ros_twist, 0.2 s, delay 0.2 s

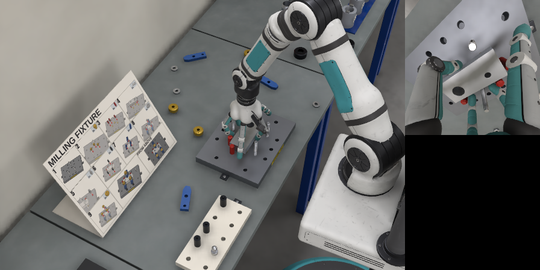R 471 -187 61, -1 1 -100, 100 -7 -1, 72, tips 0 -44 146, 104 -34 137, 26 35 146, -26 35 146, -105 -34 135. Base. Camera 25 975 1497, 30 -58 -76, -90 -44 -2

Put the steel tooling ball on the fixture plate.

twist: {linear: {x: -0.002, y: 0.002, z: 0.021}, angular: {x: 0.00, y: 0.00, z: 0.00}}
gripper: {position: 0.072}
thumb: {thumb_x: 0.000, thumb_y: 0.000, thumb_z: 0.000}
index: {index_x: 0.000, index_y: 0.000, index_z: 0.000}
middle: {middle_x: 0.000, middle_y: 0.000, middle_z: 0.000}
ring: {ring_x: 0.000, ring_y: 0.000, ring_z: 0.000}
little: {little_x: 0.000, little_y: 0.000, little_z: 0.000}
cmd_vel: {linear: {x: 0.000, y: 0.000}, angular: {z: 0.00}}
